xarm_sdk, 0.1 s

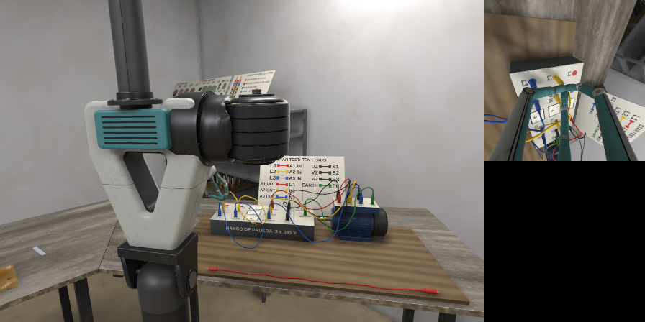R 668 99 1041, 46 -24 -85, 75 -40 52, 0, tips 0 -2 200, 4 4 200, -5 3 201. Base. Camera -462 -307 1461, 94 26 -21, 26 -97 -3
arm.set_servo_cartesian([668.2, 98.5, 1041.1, 148.7, -0.3, 62.0])
arm.set_gripper_position(0)
arm.move_thumb(0.0, -2.2, 199.7)
arm.move_index(4.1, 3.6, 200.5)
arm.move_middle(-4.6, 3.5, 200.5)
base.move(0.0, 0.0, 0.0)

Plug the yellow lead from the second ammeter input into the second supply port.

arm.set_servo_cartesian([668.2, 98.6, 1038.6, 148.9, -0.3, 62.0])
arm.set_gripper_position(296)
arm.move_thumb(0.0, 29.3, 183.9)
arm.move_index(-35.9, -20.6, 175.5)
arm.move_middle(35.3, -19.9, 175.5)
base.move(-0.1, 0.0, 0.0)
